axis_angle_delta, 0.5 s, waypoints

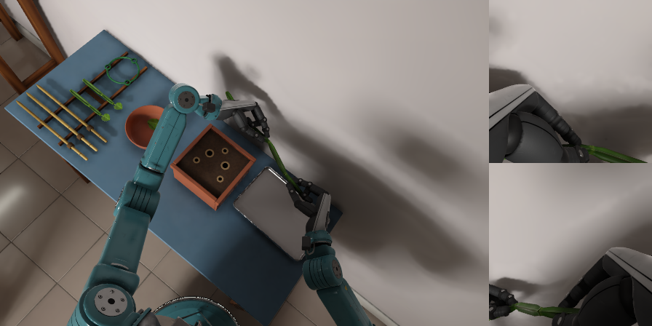R 551 88 269, 26 91 -32, 97 -25 8, 0, tips 15 35 124, 16 53 126, 7 45 63. L 611 225 268, -17 -91 -38, -98 16 6, 0, tips 17 -39 124, 16 -57 126, 6 -45 63. Base. Camera 202 134 1100, 36 10 -93, 56 -81 13

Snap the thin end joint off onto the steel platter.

right position: 0.1 0.3 -0.4; rotation: 0.90 -0.43 0.02 11.0; gripper: 0.0; thumb: 0.2 1.5 -0.5; index: 0.3 -1.6 -0.7; middle: 0.0 0.0 0.0
left position: -0.2 -0.5 -2.0; rotation: -0.91 0.42 -0.02 9.4; thumb: 0.1 -1.1 -0.4; index: 0.2 1.4 -0.5; middle: 0.0 0.0 0.1
base: 0.0 0.0 0.0
